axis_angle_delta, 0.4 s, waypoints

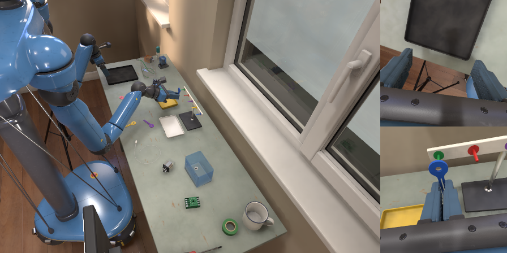R 602 -6 118, 89 -4 -46, -5 -100 0, 8. L 343 424 101, 27 21 -94, 1 -98 -21, 94. Base. Camera 88 -947 1007, 38 58 -72, 87 -50 6

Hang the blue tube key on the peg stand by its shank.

right position: 1.8 -0.1 -0.4; rotation: 0.97 0.23 -0.09 0.2; gripper: 0.0
left position: 0.0 0.0 0.0; rotation: -0.58 0.78 -0.24 0.6
base: 0.0 0.0 0.0
